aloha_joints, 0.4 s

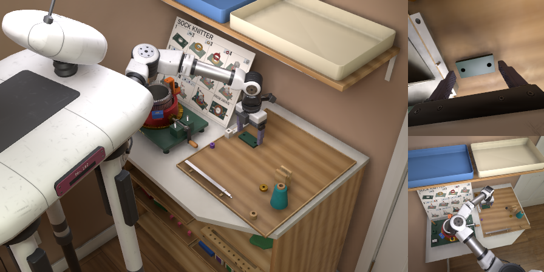R joints -25 103 104 95 78 76 -50, 747 -187 37, 0 0 -100, -27 -96 0, 90. Torso joints 570. Base. Camera -428 -785 1179, 62 42 -66, 55 -84 -2
[-0.443, 1.792, 1.808, 1.649, 1.361, 1.321, -0.878, 0.81, 0.570, 0.000, 0.000, 0.000]

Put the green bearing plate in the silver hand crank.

[-0.439, 1.770, 1.830, 1.646, 1.383, 1.300, -0.880, 0.81, 0.570, 0.000, 0.000, 0.000]
